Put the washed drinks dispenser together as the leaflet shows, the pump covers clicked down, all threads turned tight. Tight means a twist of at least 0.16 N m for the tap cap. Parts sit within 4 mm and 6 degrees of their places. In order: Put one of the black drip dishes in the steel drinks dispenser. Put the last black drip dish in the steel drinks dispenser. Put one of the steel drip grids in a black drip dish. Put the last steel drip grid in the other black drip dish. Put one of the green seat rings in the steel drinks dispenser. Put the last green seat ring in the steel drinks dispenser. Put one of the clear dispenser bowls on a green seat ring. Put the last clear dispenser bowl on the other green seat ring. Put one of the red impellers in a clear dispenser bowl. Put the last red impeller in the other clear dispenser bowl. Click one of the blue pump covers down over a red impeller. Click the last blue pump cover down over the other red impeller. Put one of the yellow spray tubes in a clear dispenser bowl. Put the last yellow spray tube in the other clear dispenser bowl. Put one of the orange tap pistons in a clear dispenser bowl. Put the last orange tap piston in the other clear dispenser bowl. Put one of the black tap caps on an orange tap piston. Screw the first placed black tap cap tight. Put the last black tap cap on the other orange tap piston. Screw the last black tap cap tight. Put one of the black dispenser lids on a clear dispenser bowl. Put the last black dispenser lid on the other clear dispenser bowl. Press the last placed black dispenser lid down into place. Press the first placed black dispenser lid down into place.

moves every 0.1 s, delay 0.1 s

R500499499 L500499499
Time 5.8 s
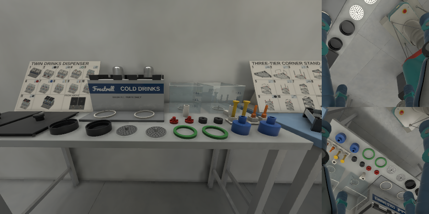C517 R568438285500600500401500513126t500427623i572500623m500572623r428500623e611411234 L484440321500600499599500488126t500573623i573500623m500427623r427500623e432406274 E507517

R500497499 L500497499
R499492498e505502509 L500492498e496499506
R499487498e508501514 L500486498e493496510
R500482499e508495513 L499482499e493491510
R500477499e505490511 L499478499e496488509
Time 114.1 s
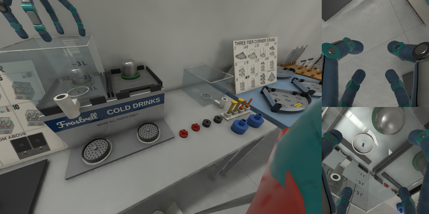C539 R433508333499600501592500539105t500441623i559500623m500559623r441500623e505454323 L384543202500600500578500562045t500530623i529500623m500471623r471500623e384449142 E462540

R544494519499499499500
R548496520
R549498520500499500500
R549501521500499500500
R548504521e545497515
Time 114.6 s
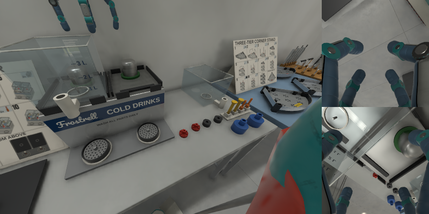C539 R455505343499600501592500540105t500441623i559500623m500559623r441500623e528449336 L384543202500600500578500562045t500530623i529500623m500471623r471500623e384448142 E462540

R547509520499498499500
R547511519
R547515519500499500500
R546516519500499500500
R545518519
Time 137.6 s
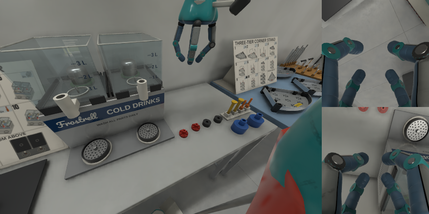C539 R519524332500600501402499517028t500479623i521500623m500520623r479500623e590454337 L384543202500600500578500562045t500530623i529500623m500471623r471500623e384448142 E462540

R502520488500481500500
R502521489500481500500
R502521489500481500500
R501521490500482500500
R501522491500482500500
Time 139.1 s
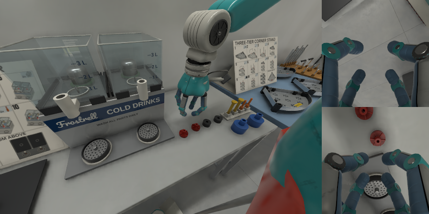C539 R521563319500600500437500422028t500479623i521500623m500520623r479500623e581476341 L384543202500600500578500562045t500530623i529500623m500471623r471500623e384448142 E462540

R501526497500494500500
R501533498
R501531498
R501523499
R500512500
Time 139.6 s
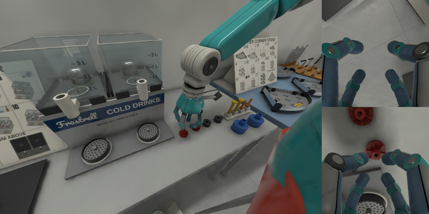C539 R521578318501600500442500419028t500479623i521500623m500520623r479500623e578486341 L384543202500600500578500562045t500530623i529500623m500471623r471500623e384448142 E462540

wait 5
R500498500
hold
hold
hold
R500507500
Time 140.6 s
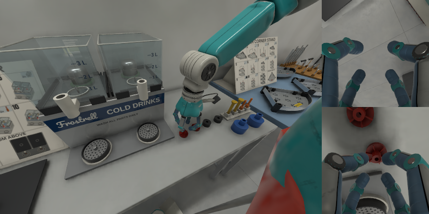C539 R521579318500600500442500419028t500479623i521500623m500520623r479500623e578486341 L384543202500600500578500562045t500530623i529500623m500471623r471500623e384448142 E462540

R500515499
R500517498
R500515498
R500509499
hold
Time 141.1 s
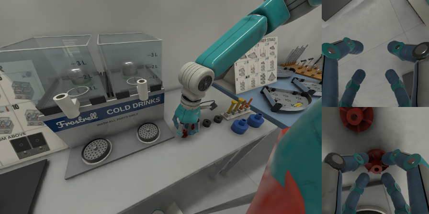C539 R521587318500600500441500419028t500479623i521500623m500520623r479500623e576492340 L384543202500600500578500562045t500530623i529500623m500471623r471500623e384448142 E462540

hold
Rt500505500i496500500m500496500r505500500
Ri495500500m500495500r506500500
Rt500505500i494500500m500494500r506500500
Rt500505500i494500500m500494500r506500500
Rt500505500i494500500m500494500r506500500
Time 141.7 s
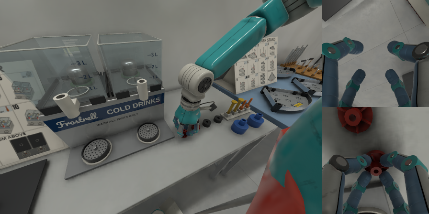C539 R521587318500600500441500419019t500484623i517500623m500516623r484500624e576492340 L384543202500600500578500562045t500530623i529500623m500471623r471500623e384448142 E462540

Rt500505500i494500500m500494500r506500500
Rt500505500i494500500m500494500r506500500
Rt500503498i495500497m500495497r505500497
Rt500508495i487500492m500488492r513500492
Rt500513492i481500487m500481487r519500487
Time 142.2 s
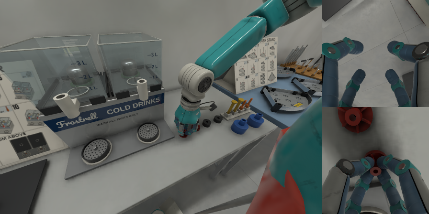C539 R521587318500600500441500419010t500488624i512500624m500511624r489500624e576492340 L384543202500600500578500562045t500530623i529500623m500471623r471500623e384448142 E462540

Rt500514492i480500487m500480487r520500487
Rt500513492m500481488
Ri481500488
hold
hold
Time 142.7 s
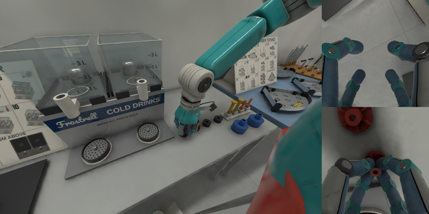C539 R521587318500600500441500419007t500490623i511500623m500510623r490500623e576492340 L384543202500600500578500562045t500530623i529500623m500471623r471500623e384448142 E462540

R500489499
R500477499500498501500
R499463500500492501500
R497454500501486500500
R494449500501482500500e499464505
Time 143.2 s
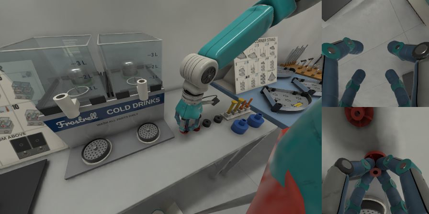C539 R520578318500600500446500416007t500490623i511500623m500510623r490500623e578486341 L384543202500600500578500562045t500530623i529500623m500471623r471500623e384448142 E462540

R492449500500481500500
R490449500500481500500
R487449499500481500500
R484449499500481499500
R481451500500481499500
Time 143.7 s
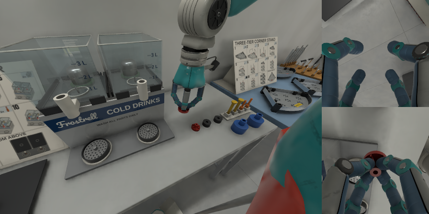C539 R515549318499600501481501402007t500490623i511500623m500510623r490500623e576465343 L384543202500600500578500562045t500530623i529500623m500471623r471500623e384448142 E462540

R477453500500481500500
R474454499500481500500
R471456499500481500500
R469458500500481500500e476480500
R467460500500481500500e473480499
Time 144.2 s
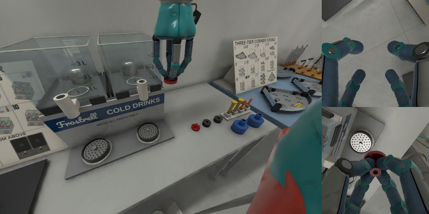C539 R501524318500600500517500401007t500490623i511500623m500510623r490500623e566453343 L384543202500600500578500562045t500530623i529500623m500471623r471500623e384448142 E462540

R465462500500481500500
R462464500500481500500
R460466501500481500500
R457471503500481500500
R454476504501481501500
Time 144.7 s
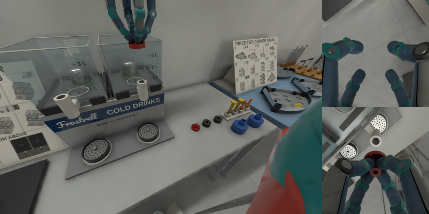C539 R483507318500600500547500412007t500490623i511500623m500510623r490500623e552447342 L384543202500600500578500562045t500530623i529500623m500471623r471500623e384449142 E462540

R452486506501482501500
R451496507501481500500e456502488
R451504508501481500500
R450509507500481501500
R451515506500484501500
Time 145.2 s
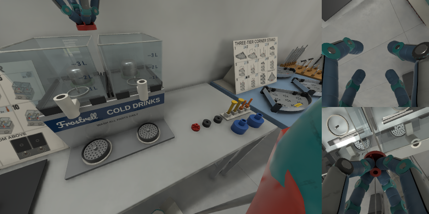C539 R457501321500600500575500434007t500490623i511500623m500510623r490500623e528448336 L384543202500600500578500562045t500530623i529500623m500471623r471500623e384449142 E462540

R454518505501488501500
R461519504501493501500
R470520502
R484525501
R495531500
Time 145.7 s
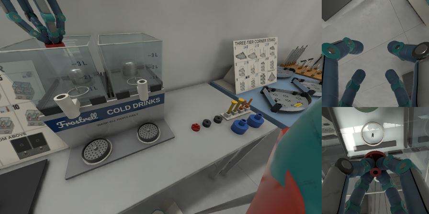C539 R435511323500600499586499449007t500490623i511500623m500510623r490500623e508457325 L384543202500600500578500562045t500530623i529500623m500471623r471500623e384449142 E462540

R500538500e499519501
R501540500e498520500
R501534499e499517500
R501524499
R501511500
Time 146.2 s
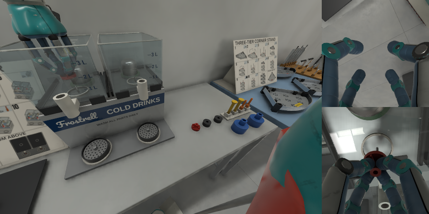C539 R433530323500600499586500449007t500490623i511500623m500510623r490500623e506466324 L384543202500600500578500562045t500530623i529500623m500471623r471500623e384448142 E462540

R501503500
hold
hold
R502501499
R503504498
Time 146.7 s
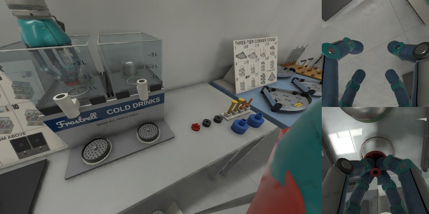C539 R433533323500600500586500449007t500490623i511500623m500510623r490500623e505468324 L384543202500600500578500562045t500530623i529500623m500471623r471500623e384448142 E462540

hold
R502500499
hold
hold
hold
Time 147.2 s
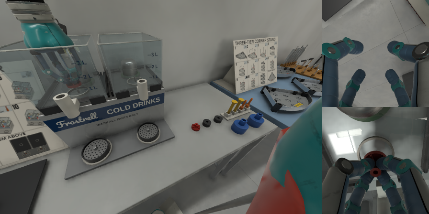C539 R434535323500600500586500448007t500490623i511500623m500510623r490500623e506469325 L384543202500600500578500562045t500530623i529500623m500471623r471500623e384448142 E462540

hold
R500499499
R500501499
R500504500
R501505500
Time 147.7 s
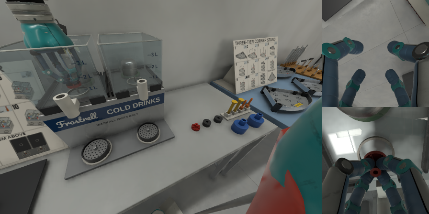C539 R434535323500600500586500449007t500490623i511500623m500510623r490500623e506469325 L384543202500600500578500562045t500530623i529500623m500471623r471500623e384448142 E462540

R501504499
R501504499m500482489
R500504499
R500504500
R500503500
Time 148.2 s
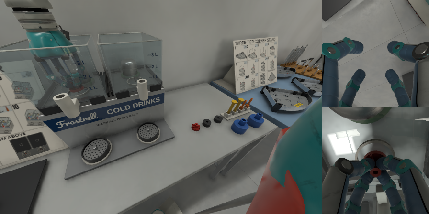C539 R434539323500600500586500448007t500490623i511500623m500510623r490500623e506471325 L384543202500600500578500562045t500530623i529500623m500471623r471500623e384448142 E462540

R501504499
R501504499
R500504499
R500503500
hold
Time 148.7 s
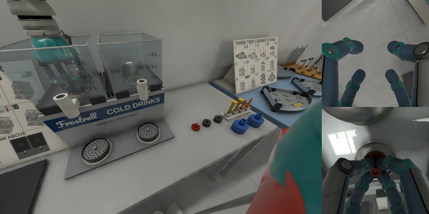C539 R434541323500600500586500448007t500490623i511500623m500510623r490500623e505473324 L384543202500600500578500562045t500530623i529500623m500471623r471500623e384448142 E462540

R501498499
hold
hold
hold
hold
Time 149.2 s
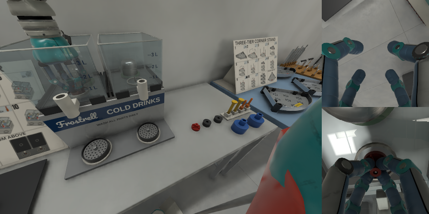C539 R434541323500600500586500448007t500490623i511500623m500510623r490500623e506473324 L384543202500600500578500562045t500530623i529500623m500471623r471500623e384448142 E462540

hold
Rt500507496i489500494m500490495r511500494
Rt500501500i499500500m500499500r501500500
Rt500499500i501500500m500501500r499500500
Rt500498500i502500500m500502500r498500500
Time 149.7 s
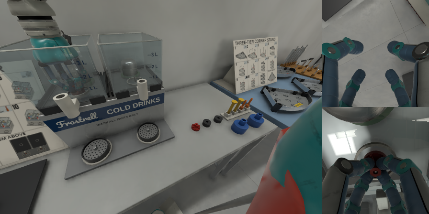C539 R434541323500600500586500448010t500489623i512500624m500512623r489500624e506473324 L384543202500600500578500562045t500530623i529500623m500471623r471500623e384448142 E462540

Rt500497499i503500499m500503499r497500499
Rt500494499i506500499m500506499r493500499
Rt500495500m500506500
hold
Ri502500501
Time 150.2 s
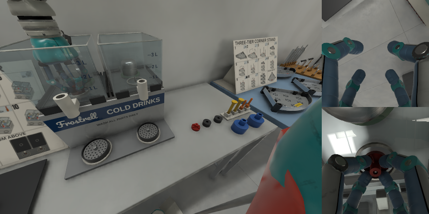C539 R434541323500600500586500448020t500483622i517500622m500517623r483500623e506473324 L384543202500600500578500562045t500530623i529500623m500471623r471500623e384448142 E462540

hold
hold
hold
R501489500
R501478500
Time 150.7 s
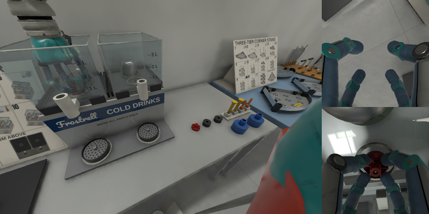C539 R434541323500600500586500448023t500482623i519500623m500519623r481500623e506473324 L384543202500600500578500562045t500530623i529500623m500471623r471500623e384448142 E462540

R500466500
R500459499
R500455499
R502455500t500497500i502500499m500502500r498500500e502473500
R512457501500502500500e510472506
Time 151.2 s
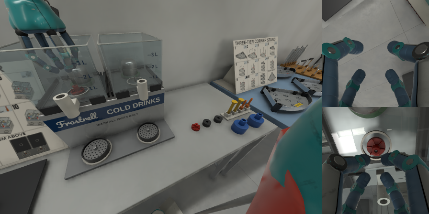C539 R434524323499600500586500449024t500482623i519500623m500519623r481500623e507464326 L384543202500600500578500562045t500530623i529500623m500471623r471500623e384448142 E462540

R524460502500504500500i502500500e522476514
R535465504500507500500
R542470506500508499500
R547475507500508499500
R549480507499508500500
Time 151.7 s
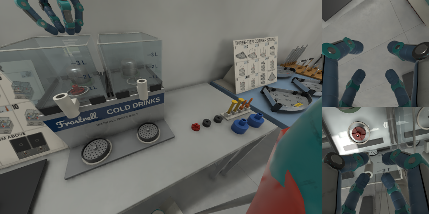C539 R448504325500600500581501441028t500479623i521500623m500521623r479500623e520451333 L384542202500600500578500562045t500530623i529500623m500471623r471500623e384448142 E462540

R551485509499508500500e548488515
R552489510500508499500
R551492510500508499500
R551496510499508499500
R552502510499508499500
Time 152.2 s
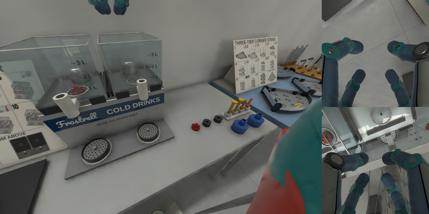C539 R475497330499600501571501430028t500479623i521500623m500521623r479500623e547446341 L384543202500600500578500562045t500530623i529500623m500471623r471500623e384448142 E462540

R551508508500508500500e551499499
R549516505500509500500
R546522501499509500500
R543529499499508499500
R539534497500508499500
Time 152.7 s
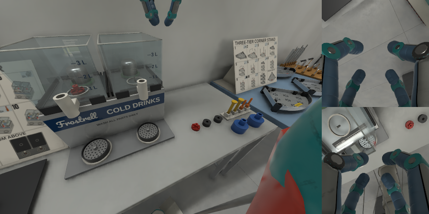C539 R501504334499600500559500419028t500479623i521500623m500521623r479500623e574447340 L384543202500600500578500562045t500530623i529500623m500471623r471500623e384448142 E462540

R535538494500508500500
R532540492500508500500
R530542491500508500500
R527543491500508500500
R524544492500508500500
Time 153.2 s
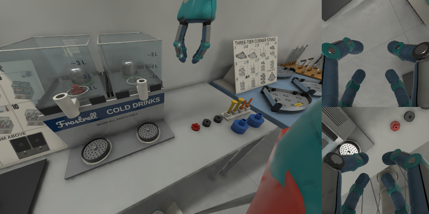C539 R520525331500600500546500411028t500479623i521500623m500521623r479500623e590454337 L384542202500600500578500562045t500530623i529500623m500471623r471500623e384448142 E462540

R522546492500508500500
R521548493500508500500e504516500
R518548494500508500500e503519501
R514548495500508500500e499523503
R512549495500508500500
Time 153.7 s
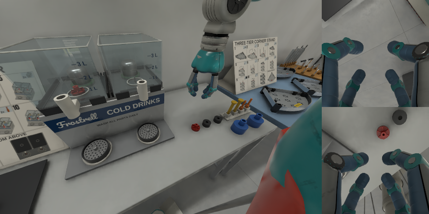C539 R532554328500600500531500405028t500479623i521500623m500521623r479500623e595466336 L384542202500600500578500562045t500530623i529500623m500471623r471500623e384448142 E462540

R509548497500505500500
R506546498
R503535499
R501523499
R500511500
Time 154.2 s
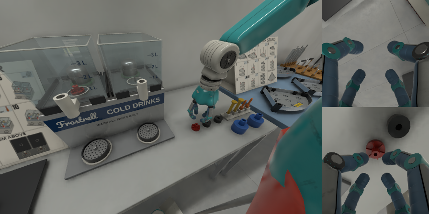C539 R535576326501600500525499403028t500479623i521500623m500521623r479500623e592478337 L384543202500600500578500562045t500530623i529500623m500471623r471500623e384448142 E462540

hold
hold
hold
R500506499
R500514499
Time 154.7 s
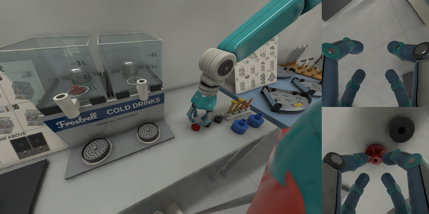C539 R535580327500600500525500403028t500479623i521500623m500521623r479500623e591480337 L384543202500600500578500562045t500530623i529500623m500471623r471500623e384448142 E462540

R500517498
R501515499
R500509499
hold
hold
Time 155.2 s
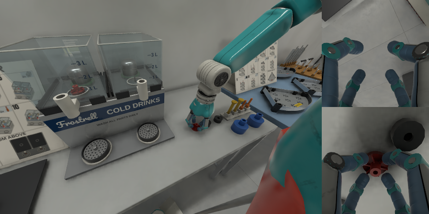C539 R535587326500600500525500403028t500479623i521500623m500521623r479500623e589485337 L384543202500600500578500562045t500530623i529500623m500471623r471500623e384448142 E462540

Rt500504500i496500500m500496500r503500500
Ri495500500m500495500r504500500
Rt500504500i495500500m500495500r504500500
Rt500504500i495500500m500495500r504500500
Rt500504500i495500500m500495500r504500500
Rt500504500i495500500m500495500r504500500
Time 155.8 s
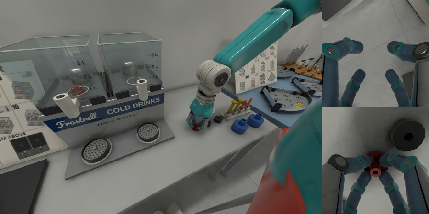C539 R535587326500600500525500403018t500484623i516500623m500516623r483500623e589486337 L384543202500600500578500562045t500530623i529500623m500471623r471500623e384448142 E462540

Rt500504500i494500500m500495500r505500500
Rt500505500i494500500m500494500r505500500
Rt500501500i498500499m500498499r501500500
Rt500505497i491500495m500491495r508500496
Rt500510494i484500490m500484490r515500491
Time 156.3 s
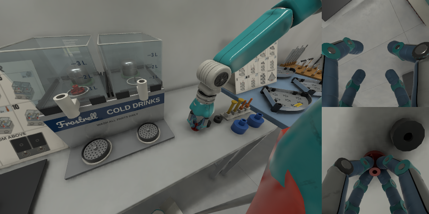C539 R535587326500600500525500403011t500487624i511500624m500512624r487500624e589485338 L384543202500600500578500562045t500530623i529500623m500471623r471500623e384448142 E462540

Rt500514492i480500487m500480487r520500488
Rt500513492r519500488
Ri483500489m500483489
Ri484500490m500484490
hold
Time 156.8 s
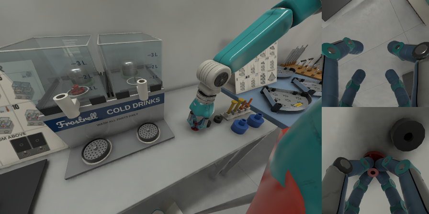C539 R535587326500600500525500403008t500488623i509500622m500509622r487500623e589486337 L384543202500600500578500562045t500530623i529500623m500471623r471500623e384448142 E462540

hold
R501489499
R500477500
R499463501501496501500
R497454501500492501500
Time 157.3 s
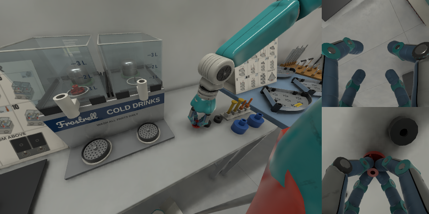C539 R535581326500600500526500403008t500488623i509500622m500509622r487500623e590483337 L384543202500600500578500562045t500530623i529500623m500471623r471500623e384448142 E462540

R496449503500489500500t500514492i485499491m499485491r520499488
R494447504500489500500i485499491m499485491r520499488
R492447505500489500500i485499491m499485491r520499488
R489448507500489500500i485498491m499485491r519499488
R487449509500489500500i485498491m498485491r520498488
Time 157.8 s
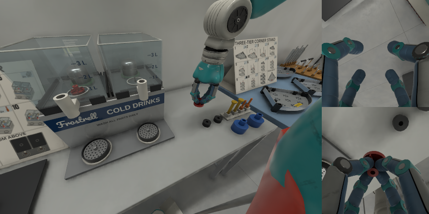C539 R532553328500600501544501410008t500488623i509500622m500509622r488500623e595466336 L384543202500600500578500562045t500530623i529500623m500471623r471500623e384448142 E462540

R485450510500489499500i485498491m498485492r520498488
R482451512500489499500i485498491m498485492r520498488
R480452514500489500500i485498491m498485491r520498487e490481501
R478453515500490500500i485498491m498485491r520498487
R476454515500490500500i485498491m498485491r520498487
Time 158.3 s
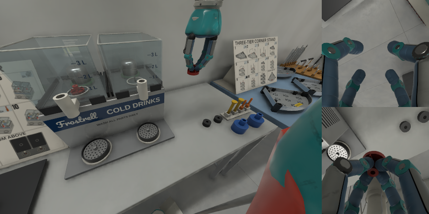C539 R523527335500600500561500421008t500488623i509500622m500509622r488500623e593454335 L384542202500600500578500562045t500530623i529500623m500471623r471500623e384448142 E462540

R473456514500489500500i485498491m498485491r520498487
R470458514500489500500i485497491m498485491r520498487
R465464512500489500500i485497491m498485491r520497487
R460471509501490500500i485497491m498485491r520497487
R454483505501490500500i486497491m497485491r520497487e455496510
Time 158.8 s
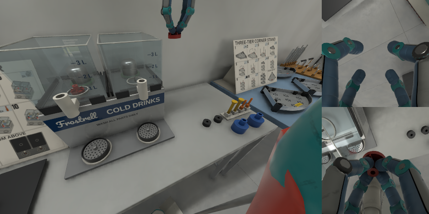C539 R506505341500600500576500435008t500488623i509500622m500509622r488500623e581448339 L384542202500600500578500562045t500530623i529500623m500471623r471500623e384448142 E462540

R451495502500490500500t499514491i486497491m497486491r520497487e451499508
R450508500500490500500i486497492m497486492r520497488
R454516499501492500500t499514491i486497492m497486491r520497487
R463519498t499514492i486497492m497486492r520497487
R474519498500499501500t499514492i486497492m497486492r520497487
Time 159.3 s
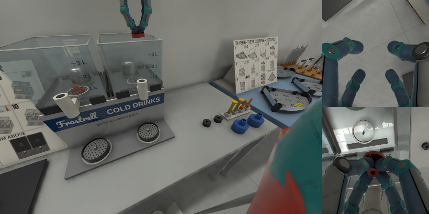C539 R481508342501600500586500448008t500488622i509500622m500509622r488500622e555450343 L384543202500600500578500562045t500530623i529500623m500471623r471500623e384448142 E462540

R487525499t499514492i486497492m497486492r520497487
R497531500t499514492i486497492m497486492r520497487
R501537499i486497492m497486492r520497487e497515502
R501539499i486497492m497486492r520497487
R501533499t499515491i486496492m497486492r520497487
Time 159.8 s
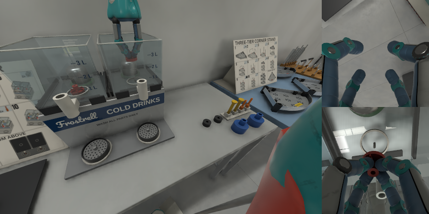C539 R475527342500600500586500449008t500488623i509500622m500509622r488500622e547460344 L384543202500600500578500562045t500530623i529500623m500471623r471500623e384448142 E462540

R501523499t499515491i487496492m497487492r520497487
R501511499t499515491i487496492m497487492r520497487
Rt499515492i487496493m497487493r520497487
Rt499515492i487496493m497487493r520496487
Ri487496493m497487493r520496487
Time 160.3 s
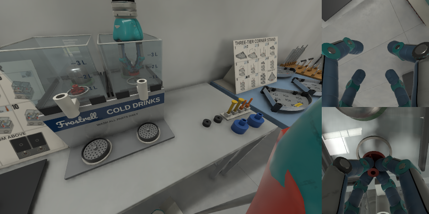C539 R476533342500600500586500448008t500488623i509500622m500509622r488500622e547464344 L384543202500600500578500562045t500530623i529500623m500471623r471500623e384448142 E462540

Rt499515491i487496492m497486492r520496487
R500501500500500501500t499515491i486496492m497486492r520496487
R501503499499500502500t499515491i487496492m497486492r520496487
R501504499499500502500t499515491i487496493m497487492r520496487
R501504499t499515491i487496493m497487493r520496487
